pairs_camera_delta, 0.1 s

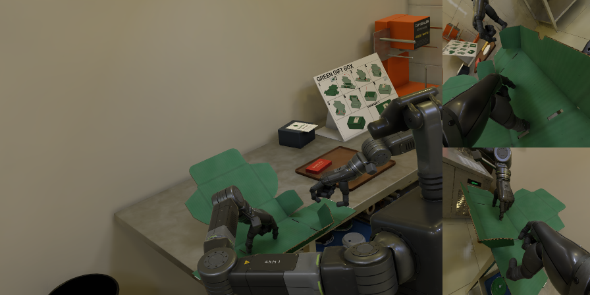R 329 179 1651, -15 94 31, -98 -19 11, 30, tips 16 16 107, 16 78 108, 6 44 75, -10 40 66, -22 39 60. L 124 287 1615, 6 87 49, -81 33 -48, 59, tips 14 4 124, 15 -97 125, 6 -44 74, -10 -40 66, -21 -39 59. Base. Camera 914, -14 -91 -38

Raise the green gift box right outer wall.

R: position x=+33 y=+3 z=+24 rotation rx=+5.8 ry=+6.1 rz=+6.2 grip=-1 thumb thumb_x=+0 thumb_y=+0 thumb_z=-1 index index_x=+0 index_y=+0 index_z=+0 middle middle_x=+0 middle_y=+0 middle_z=+0 ring ring_x=+0 ring_y=+0 ring_z=+0 little little_x=+0 little_y=+0 little_z=+1 | L: position x=+2 y=+10 z=+3 rotation rx=-0.4 ry=+0.2 rz=-0.3 grip=-3 thumb thumb_x=+4 thumb_y=-3 thumb_z=+1 index index_x=+1 index_y=-1 index_z=+0 middle middle_x=+0 middle_y=+0 middle_z=+0 ring ring_x=+0 ring_y=+0 ring_z=-1 little little_x=+0 little_y=+0 little_z=+0 | base forward=+0 left=+0 turn_left=+0.0
